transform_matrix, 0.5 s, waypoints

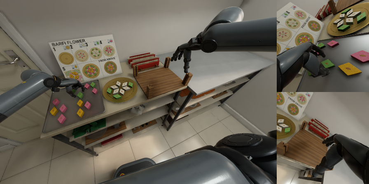R 498 -346 229, 0 0 -100, 100 0 0, 96, tips 17 -13 122, 29 106 123, 6 107 125, -18 107 121. L 624 265 38, 0 1 -100, -77 63 1, 27, tips 17 -16 124, 26 -76 125, 6 -44 75, -13 -40 67. Camera 126 -20 498, 65 -17 -74, -25 -97 0
right matrix: 0.000 1.000 0.000 0.498 1.000 0.000 0.000 -0.346 0.000 0.000 -1.000 0.229; gripper: 0.096; thumb: 0.017 -0.013 0.122; index: 0.029 0.106 0.123; middle: 0.006 0.107 0.125; ring: -0.018 0.107 0.121
left matrix: -0.633 -0.774 -0.003 0.624 -0.774 0.633 0.005 0.265 -0.003 0.005 -1.000 0.038; gripper: 0.027; thumb: 0.017 -0.016 0.124; index: 0.026 -0.076 0.125; middle: 0.006 -0.044 0.075; ring: -0.013 -0.040 0.067

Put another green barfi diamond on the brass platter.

right matrix: 0.001 1.000 0.000 0.498 1.000 -0.001 0.000 -0.346 0.000 0.000 -1.000 0.229
left matrix: -0.640 -0.769 -0.003 0.624 -0.769 0.640 0.005 0.264 -0.002 0.006 -1.000 0.026; gripper: 0.014; thumb: 0.017 -0.024 0.124; index: 0.025 -0.063 0.125; middle: 0.006 -0.044 0.074; ring: -0.013 -0.040 0.066
